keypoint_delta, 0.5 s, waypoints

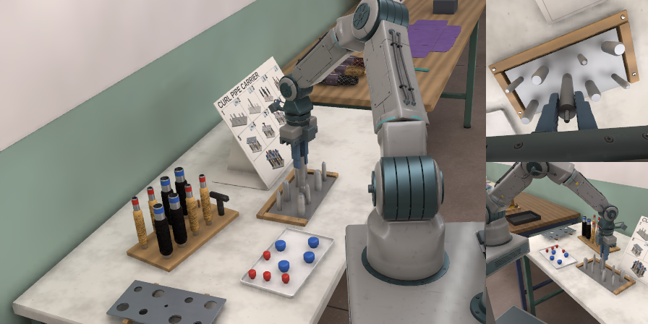R 81 791 1505, 0 100 0, 66 0 75, 20. Base. Camera 906, -5 46 89, 99 10 0

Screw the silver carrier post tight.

R499499500494500489506501508 B500500500
